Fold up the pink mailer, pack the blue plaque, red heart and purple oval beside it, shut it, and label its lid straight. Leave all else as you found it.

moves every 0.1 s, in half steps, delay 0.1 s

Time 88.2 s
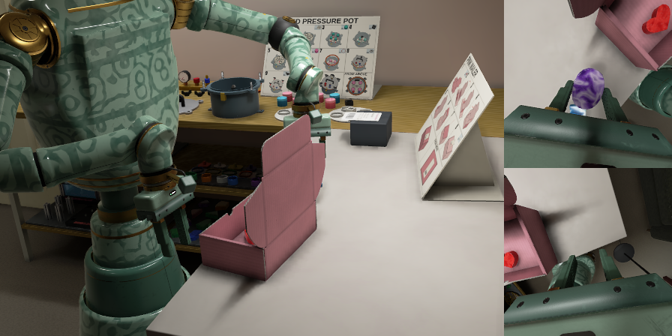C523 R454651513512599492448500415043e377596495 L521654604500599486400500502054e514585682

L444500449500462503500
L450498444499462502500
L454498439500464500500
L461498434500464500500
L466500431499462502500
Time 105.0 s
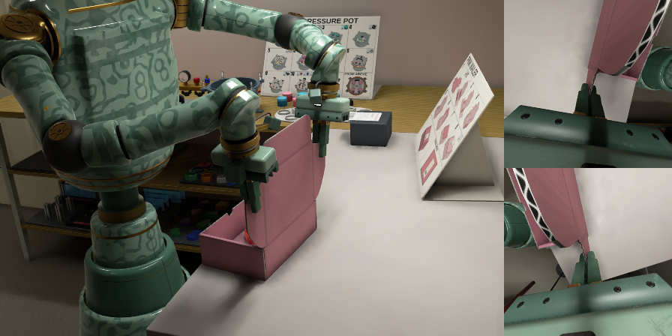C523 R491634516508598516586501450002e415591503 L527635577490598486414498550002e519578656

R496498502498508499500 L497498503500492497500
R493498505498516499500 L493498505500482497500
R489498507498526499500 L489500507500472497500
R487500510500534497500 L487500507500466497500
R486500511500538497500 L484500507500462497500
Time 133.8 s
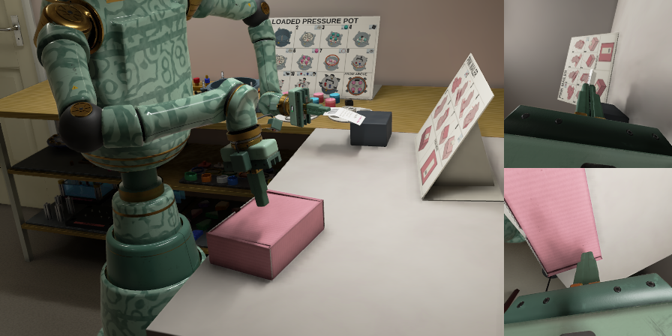C523 R495643540517598489583479448000e417589522 L542646689575500434500600500000e495579755

L459498402500504500500
L459500402500506500500
L460498403e522534454
L457498403500504500500e523536449
L457498403500504500500e519540445
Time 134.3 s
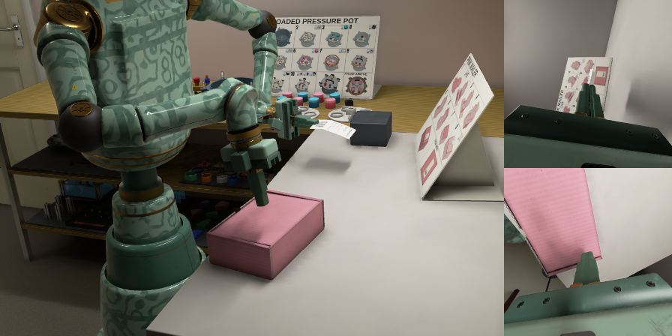C523 R495643540518598489583479448000e417589522 L531646662572500431500600500000e500588745

L460500403500504500500e514542445
L460500403502504501500e511540439
L457498403502504501500e509540435
L457498403500504500500e506540430
L460498403500504500500e501540426
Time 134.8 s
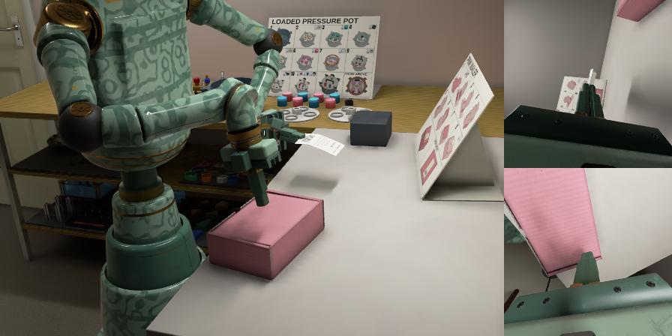C523 R495643540518598489583479448000e417589522 L520646635570500428500600500000e503600728

L460498403500504500500e497538425
L459498405500504500500e493536422
L457498403499506502500e489532422
L457498403e486528419
L459498405502504501500
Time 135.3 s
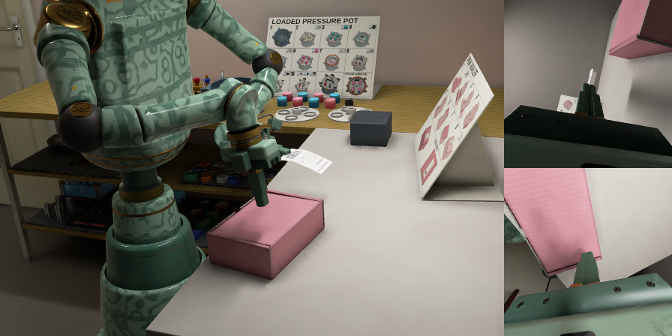C523 R495643539518598489583479448000e417589522 L509645608567499426500600499000e502611707

L459498405502504501500
L459498405502504501500
L459500405500504500500e470510414
L457500403500506500500e467504411
L456502405e460502413
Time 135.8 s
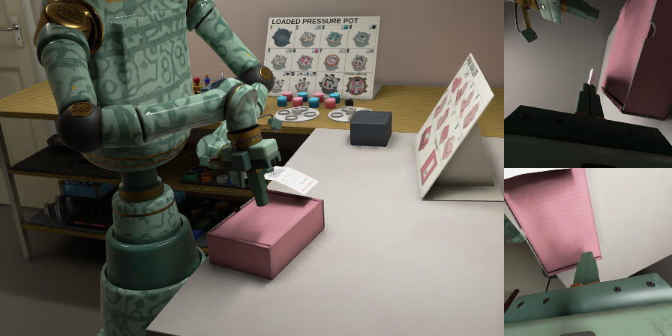C523 R495643539518598489583479448000e417589522 L497645581564499423501600500000e494616684

L452508410502504501500e450502416
L450514416502504501500e445500422
L459512436502504501500e451498440
L472510459e466496462
L487506481
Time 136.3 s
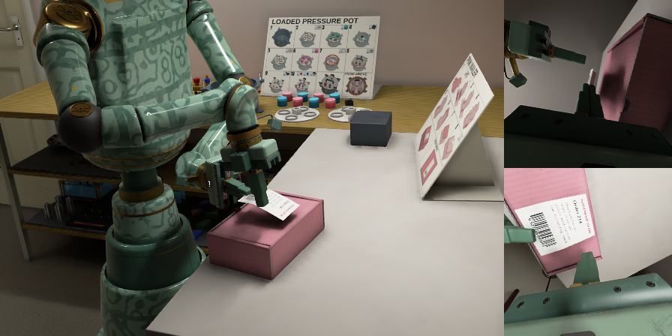C523 R495643539518598489583479448000e417589522 L486647559562500421501600500000e481617662

hold
hold
hold
hold
R505504507 L499504502
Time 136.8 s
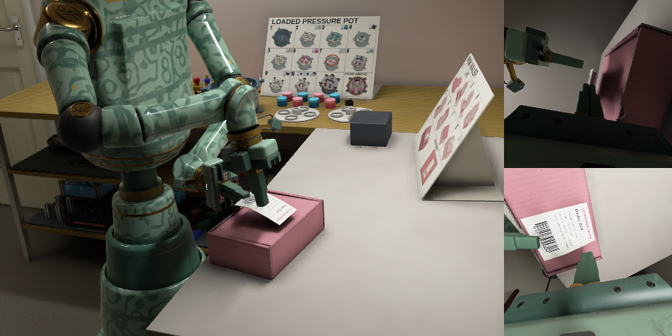C523 R495643539518598489583479448000e417589522 L485648557562500421500600500000e479616660

R511512514 L497510503
R518522522 L495518503500502500500
R524528527 L493520505
R524530530 L493518505
R521532528 L495512503
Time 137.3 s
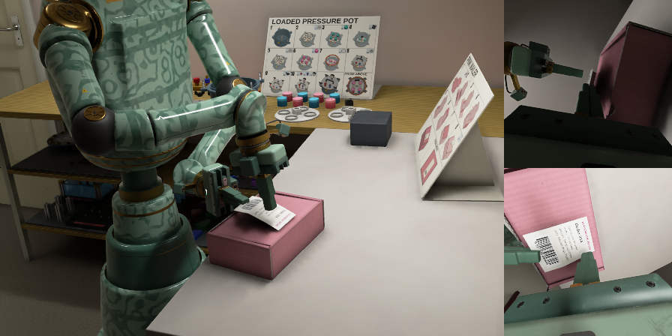C523 R500649545517598489583479448000e421592525 L484652558561500421500600500000e477617660

R513540519
R506544508500502500500 L500500500
R503536503
R500522503 L500498500500500500510
R498510499 L497498500498500499509
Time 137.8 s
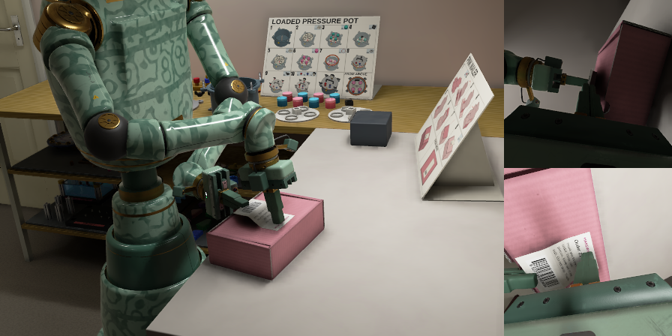C523 R503658548517598489582480447000e425597530 L484653558561500421500600501000e476618659

R498510499
hold
L499500502
L494498511
L484496523
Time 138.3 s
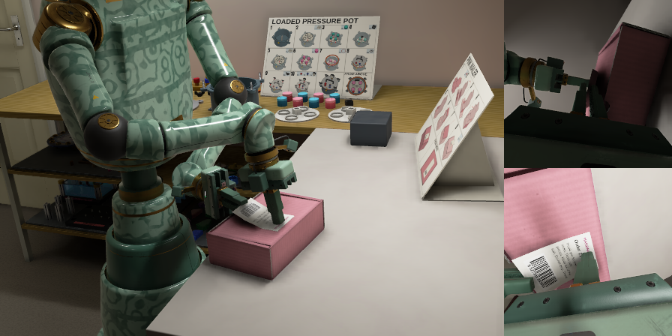C523 R503658548518598489582479447000e425598530 L483653559561500421501600500008e476618659

L472496534
R497506500 L467496543
R497496500 L473496537
R495484503 L481496526
R469482519 L490496512500500500500
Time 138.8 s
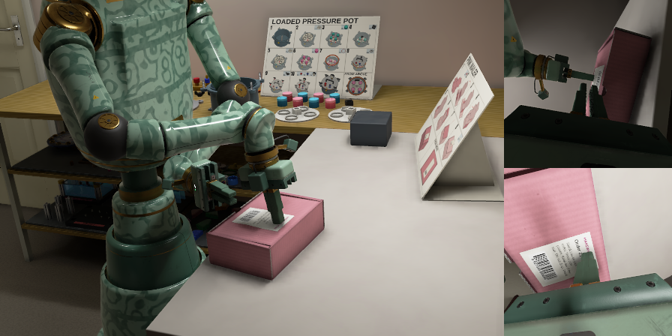C523 R503658548517598489582480447000e425597530 L476652568561500421500600500008e477622667

R447492534
R459512526
R485522509
R499518502
hold
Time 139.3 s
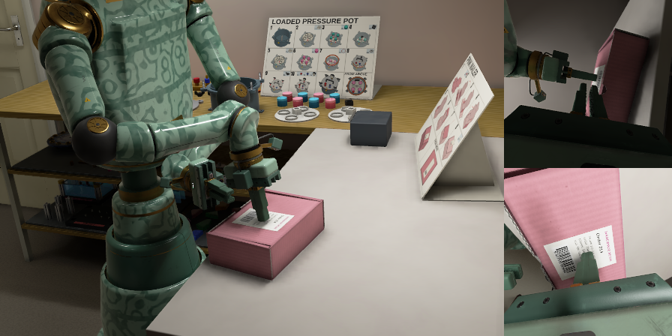C523 R495659553518598489582479447000e420598528 L475652569561500421500600500008e477622669

R500496500
R495484503
R471482520
R448492535
R459510526
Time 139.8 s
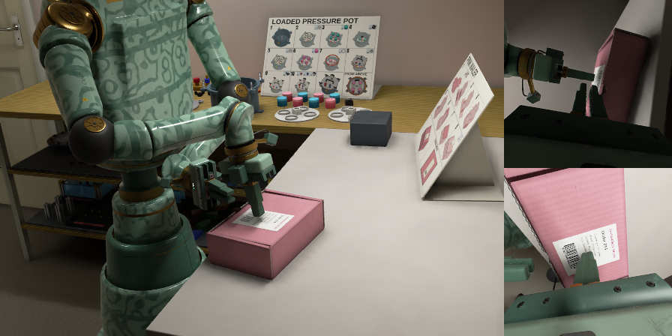C523 R491656556517598489582479447000e418597527 L475652569561500421500600500008e477622669

R485524509
R500520500
R502510501
hold
hold
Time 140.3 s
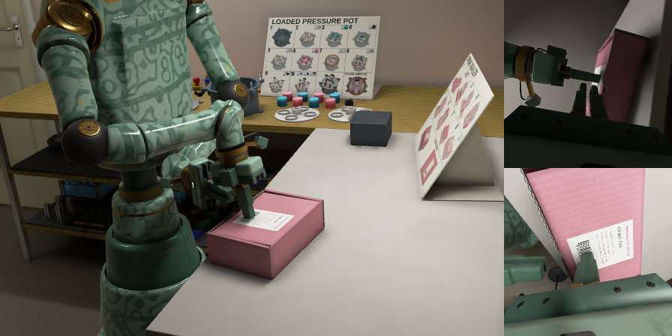C523 R487659558518598489582479447000e415599527 L475652569561500421500600500008e477622669

hold
R500488497 L507488516e521496512
R496464492 L515476538e539494534
R486438479 L526462560e551492557
R475422464500500500540 L532452578498500499540e559488574
R466422449500500500540 L534448585498500499540e558482581
